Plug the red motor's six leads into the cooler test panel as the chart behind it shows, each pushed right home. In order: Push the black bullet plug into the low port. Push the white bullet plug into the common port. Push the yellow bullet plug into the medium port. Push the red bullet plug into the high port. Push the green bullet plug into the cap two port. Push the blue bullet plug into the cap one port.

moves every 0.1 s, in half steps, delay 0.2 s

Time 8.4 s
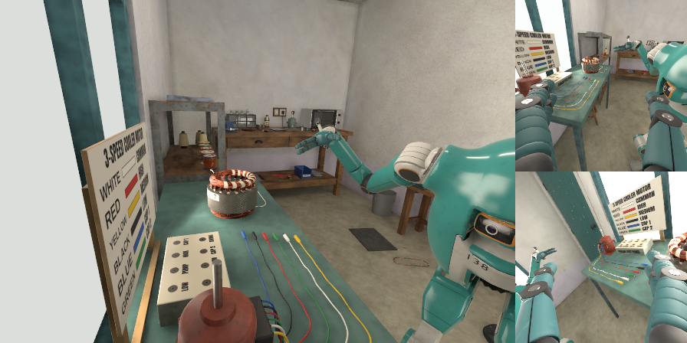C518 R554537456459507409417538541126t500425646i512574647m488574647e628587494 L605545291449507586586503551126t500575645i512426647m488426647e685592263

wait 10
R500494500 L500494500
R502480500e488494496 L502478500e498480502
R502464502498500502500e480484492 L502458502498500502500e500460504
R500452502e480472494 L500448502e500448504
R500448500e480464500 L500446500e500446502
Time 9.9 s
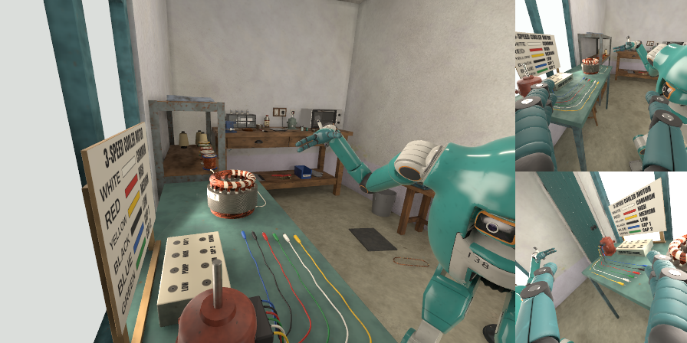C518 R554532457459506409416537540126t500425646i512574647m488574647e625585494 L605539291449507585586504551126t500575645i512426647m488426647e685587263

R502452500e484466500 L500452500e502450504
R502462500e488470498 L500462500e504454508
R498468500e490470496 L500468500e506456512
R496478498e494476494 L498482498e510462516
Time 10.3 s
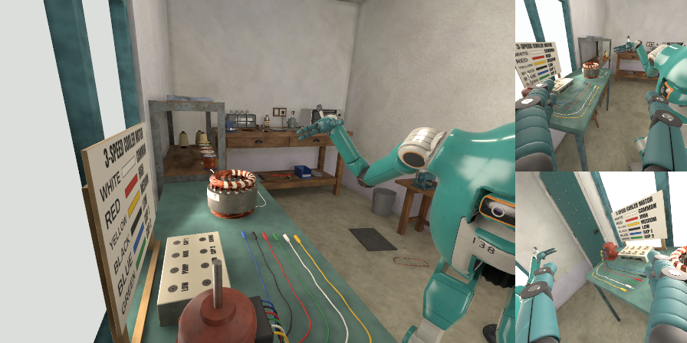C518 R554522457459506409416537540126t500425646i512574647m488574647e622577493 L606529291449507586586504551126t500575645i512426647m488426647e685576264

R496494496502500498500e496488494 L496500498502500498500e508482512
Re496498498 L498508498
hold
hold
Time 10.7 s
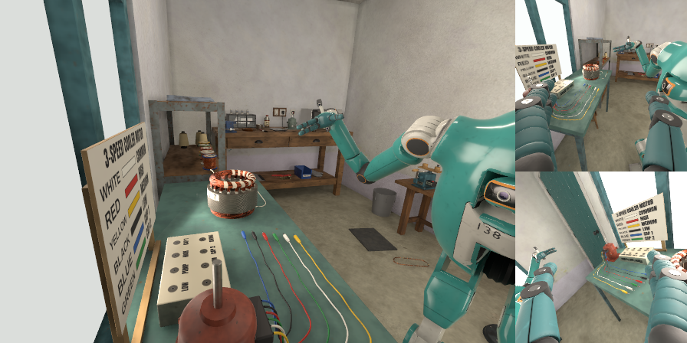C518 R554519456459507409417538541126t500425646i512574647m488574647e621574492 L605528291449507586586502551126t500575645i512426647m488426647e686571267

hold
R490498492t500505500i500495500m500495500
R482500482t500512500i500488500m500488500
R486500486
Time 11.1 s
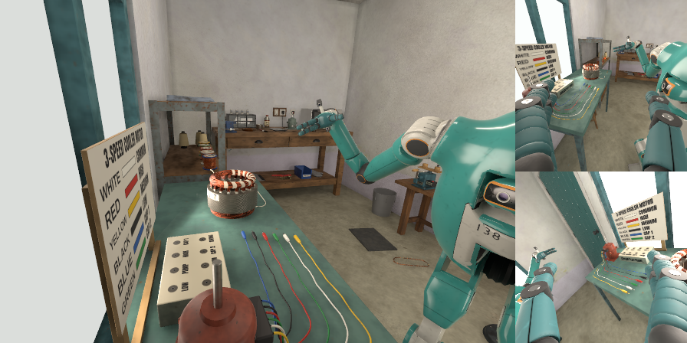C518 R553519456459507409417538541126t500425646i512574647m488574647e620574492 L605527291449507586586502551126t500575645i512426647m488426647e686571267

Rt500510499i500490499m500490499
Rt500507500i500489500m500489500
Rt500506500i500489500m500489500
Rt500506500i500488500m500488500
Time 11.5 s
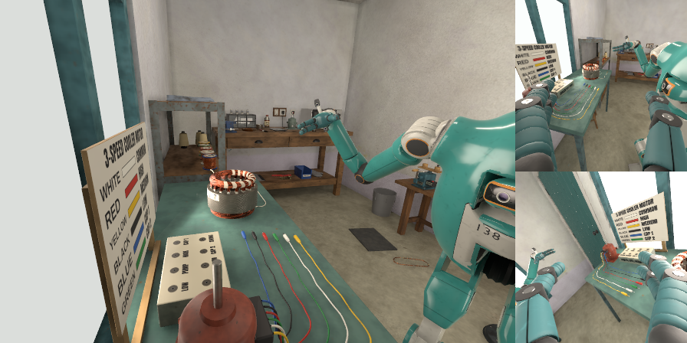C518 R551519454459507409417538541103t500439646i512559647m488559647e619574492 L605527291449507586586503551126t500575645i512426647m488426647e686571266

Rt500506500i500489498m500489498
R500498498498500500500t500507500i500488494m500488494
R500492494494498498500t500508500i500487488m500487488
R498484488488496496500t500509498i500488486m500488486e496500500
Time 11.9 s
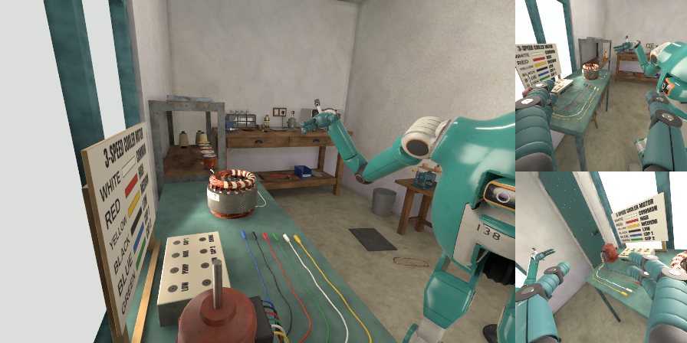C518 R551519454459507409417538541082t500446646i512545646m488545646e619574492 L605527291449507586586503551126t500575645i512426647m488426647e686571266

R496478484482494496500t500509495i500490490m500490490e496500500
R498470480476490494500t500509491i500490495m500490495e494502498
R496464478470488493500t500510488i500490498m500490498e490502496
R494458478466486489500t500511488i500487499m500487499e490502496
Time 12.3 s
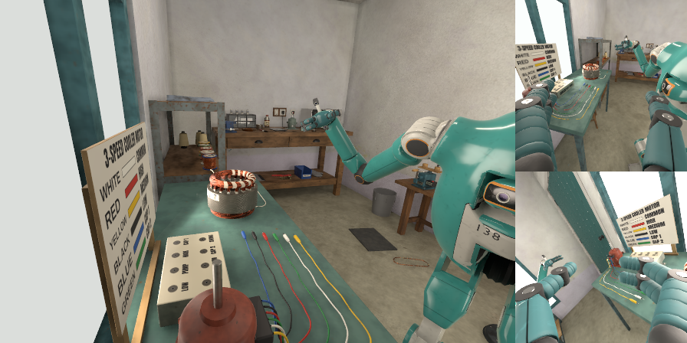C518 R551514450464496407416546530053t500459641i512529631m488529631e617575492 L605527291449507586586503551126t500575645i512426647m488426647e686571266

R494452480460484485500t500510493i500495500m500495500e488504494
R492448482454482481500t500507497i500495500m500495500e488506492
R488444486450480475500t500506499i500497500m500497500e488506492
R482442492445476469500t500505500e486506492
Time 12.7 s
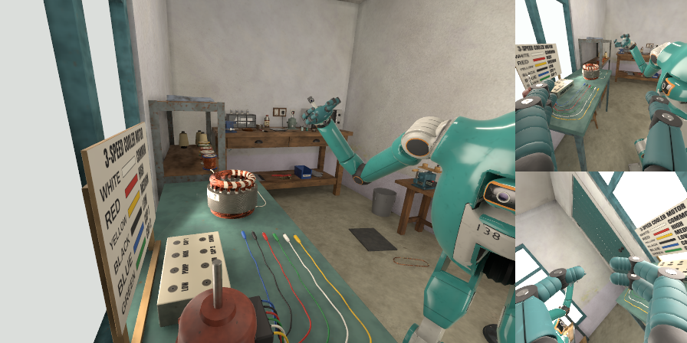C518 R549503446473471408421561504031t500471630i512519631m488519631e615575491 L605527291449507586586503551126t500575645i512426647m488426647e686571266

R474446499441474465500t500508500e484506492
R462450505439470457500e484508490
R452458511437468451500t500506500e482506488
R436470515435466445500t500500499i500499500m500499500e484508488
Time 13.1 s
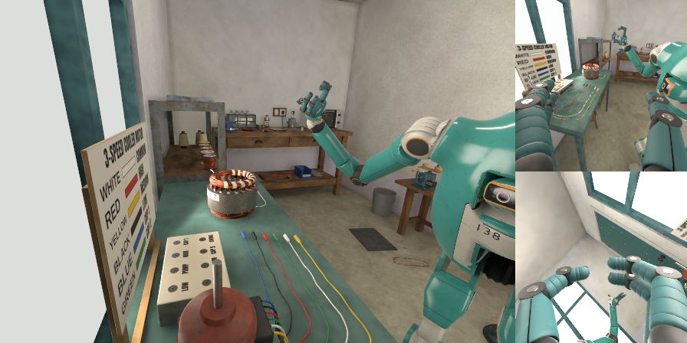C518 R545491445478444420440572466021t500478630i512516631m488516631e612576490 L605527291449507586586502551126t500575645i512426647m488426647e686571266

R422486514435464437500t500502498i500497499m500497499e484508488
R408506510435460431500t500500499i500499500m500499500e482506488
R396530502435458425500t500503499i500499499m500499499e482506488
R386556488436458419500t500502501i500502500m500502500e482506488
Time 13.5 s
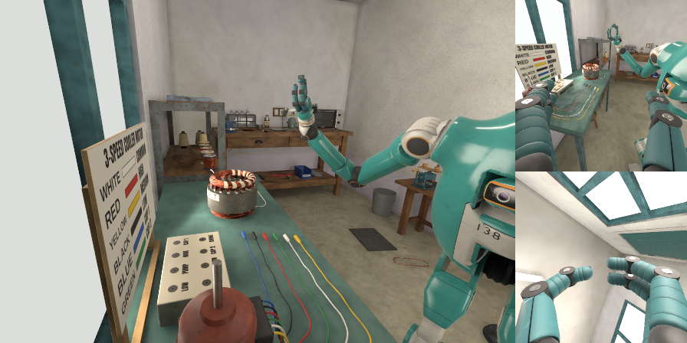C518 R529485449466423446488561421017t500481629i512515630m488515630e608577488 L605527291449507586586503551126t500575645i512426647m488426647e686571267

R385582470438456413500e482506488
R391608450442456409500
R403634430446456405500
R424652409452456401500e482502490
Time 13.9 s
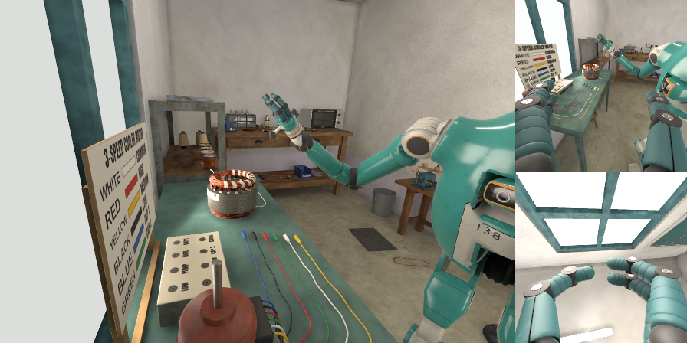C518 R500504443430438464546498411016t500483629i512516630m488516630e602579484 L605527291449507586586502551126t500575645i512426647m488426647e686571267

R448668387458456397500e478502488
R471666363468458399500
R481644342484462408500
R487618336502464418500e405466468
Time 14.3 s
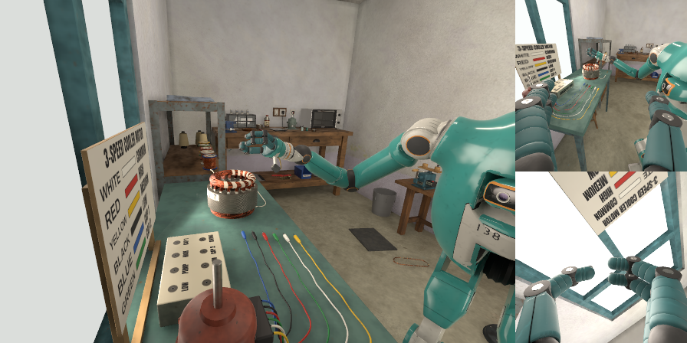C518 R488540417415488449546435439016t500483629i512516630m488516630e597579480 L605527291449507586586503551126t500575645i512426647m488426647e686571266

R497600350517470426500
R512588380525476434500
R520576414531484439500
R523564448537490445500e421428470
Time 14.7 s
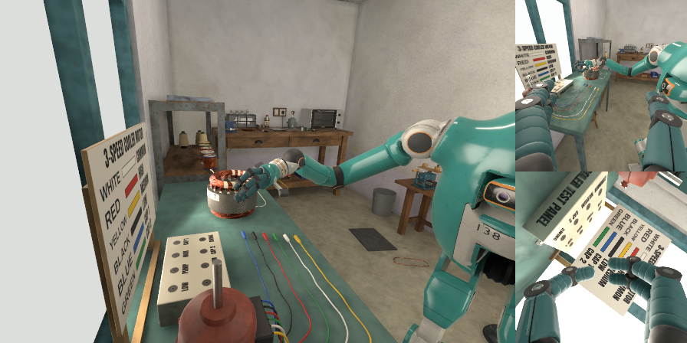C518 R487563387432532434520421442016t500483629i512516630m488516630e581574474 L605527291449507586586503551126t500575645i512426647m488426647e686571266

R522552478539496449500e431422473
R520540504541502455500e444426475
R518528526541508461500e454432477
R517516540539512465500e464434483
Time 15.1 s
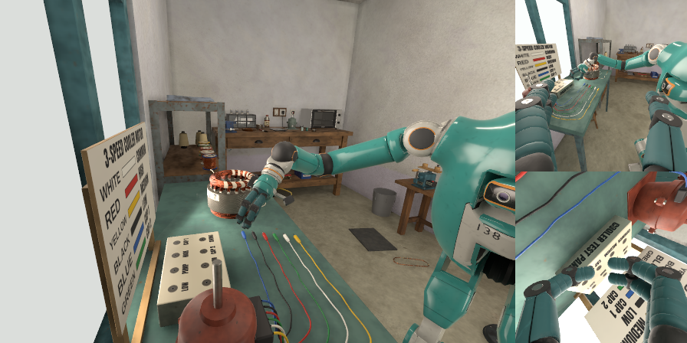C518 R493577377457572446494438422016t500483629i512516630m488516630e564559466 L605527291449507586586503551126t500575645i512426647m488426647e686571266

R513504550535514469500e470438485
R509494556533516473500e478442488
R509490558532518477500e482448490
R509482556528518481500e488452494
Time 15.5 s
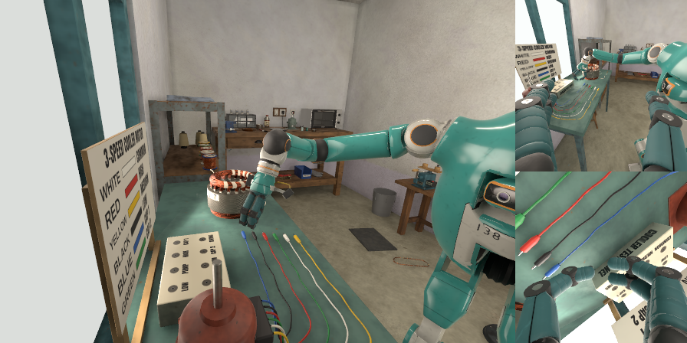C518 R497581388474593474474467410016t500483629i512516630m488516630e556545463 L605527291449507586586503551126t500575645i512426647m488426647e686571266

R509482552524516484500e492462496
R507480546520514488500e494466496
R507486538518512490500e498474500
R505484530514510494500e496480496
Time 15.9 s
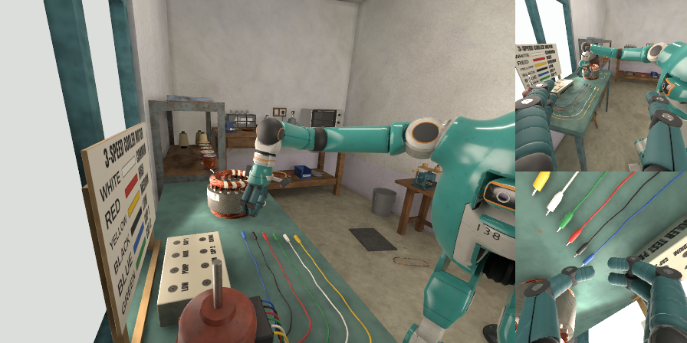C518 R499577400484599496458490410016t500483629i512516630m488516630e553534461 L605527291449507586586503551126t500575645i512426647m488426647e686571266

R504490520510508496500e498488498
R502494510
hold
R500500500500500498500
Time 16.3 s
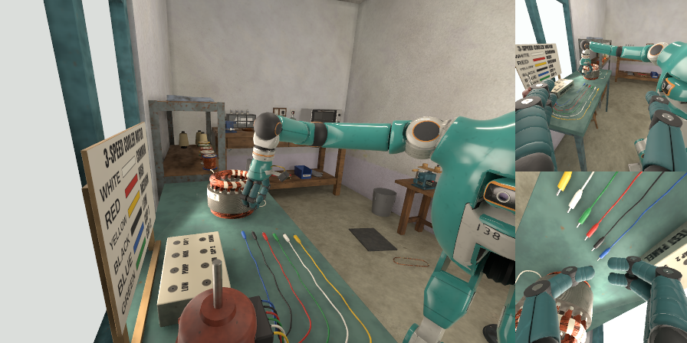C518 R500575407489599506452500412016t500483629i512516630m488516630e552530461 L605527291449507586586503551126t500575645i512426647m488426647e686571266

R500500500
hold
R500504500
R500520500
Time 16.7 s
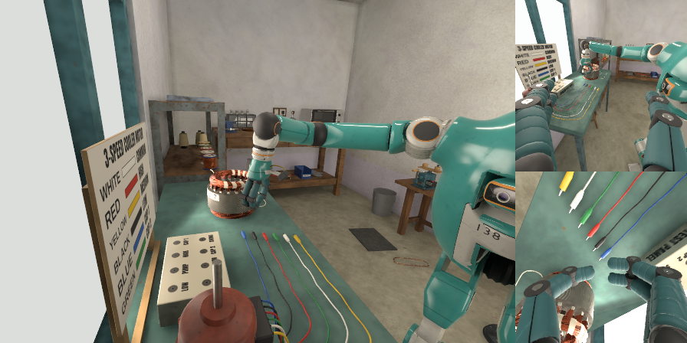C518 R500575407490599506452500412016t500483629i512516630m488516630e552529461 L605527291449507586586503551126t500575645i512426647m488426647e686571266

R500542500
R500566500502498502500
R500578500500496504500
R502570500498498502500
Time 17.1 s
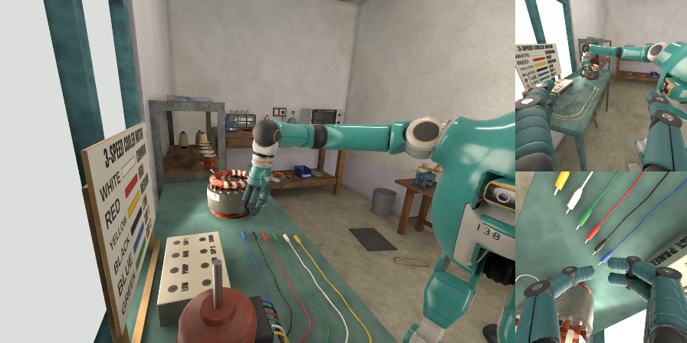C518 R500583407489599506452500412016t500483629i512516630m488516630e552533461 L605527291449507586586503551126t500575645i512426647m488426647e686571266

R500546502498502498500
R500522500
R500506500
hold
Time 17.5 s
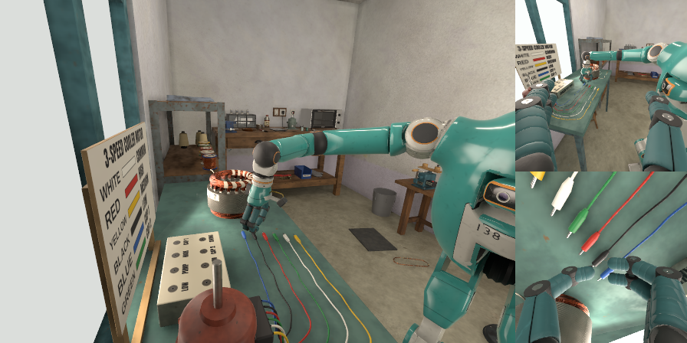C518 R500594407490599505452500412016t500483629i512516630m488516630e553537462 L605527291449507586586503551126t500575645i512426647m488426647e686571266

hold
Rt500499500i500501500m500501500
R500502500t500493500i500507500m500507500
R500506498502502500500
R500510498
R498512498
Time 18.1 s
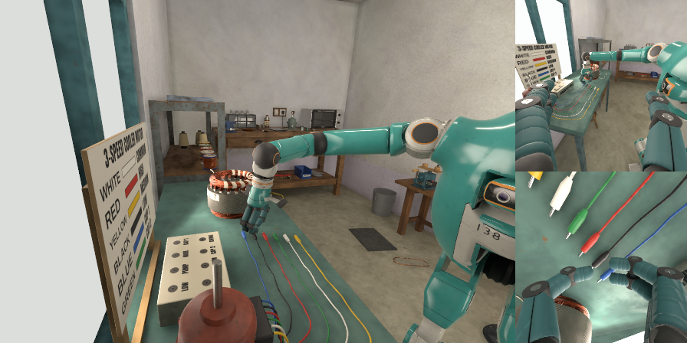C518 R500595407490599506452500413026t500478629i512521630m488521630e553538461 L605527291449507586586503551126t500575645i512426647m488426647e686571266

R498512498
R500512496500502500500
R500510496
R498510498
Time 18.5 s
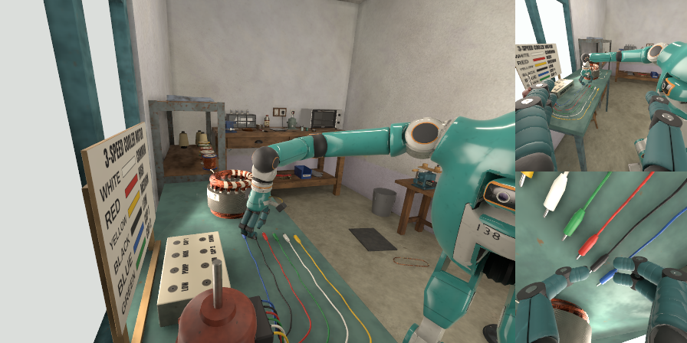C518 R500598406490599506451501413030t500476629i512523630m488523630e553540460 L605527291449507586586503551126t500575645i512426647m488426647e686571266

R498510500
R500512500
R500512500
R500512500
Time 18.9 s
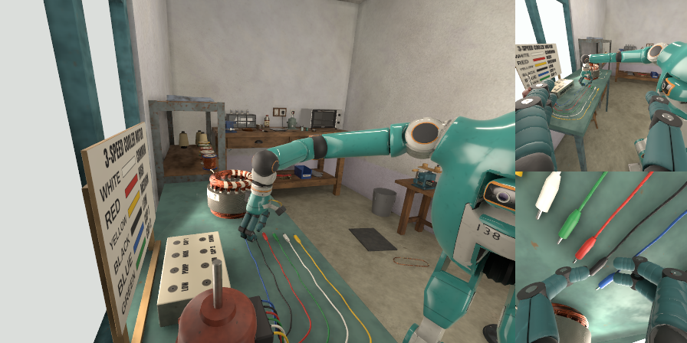C518 R499600406490599506451500413030t500476629i512523630m488523630e553541460 L605527291449507586586503551126t500575645i512426647m488426647e686571266

R502512500
R502512500
R500510500
R500510500
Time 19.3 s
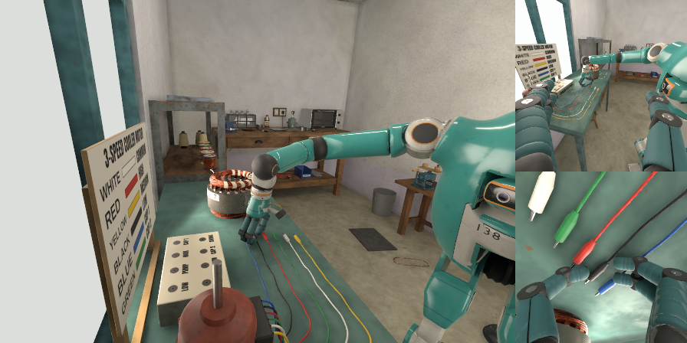C518 R500602406490599506451500413030t500476629i512523630m488523630e553542460 L605527291449507586586503551126t500575645i512426647m488426647e686571266

R500514502i500500501
R500500502
R500498502i500501503m500500501
hold
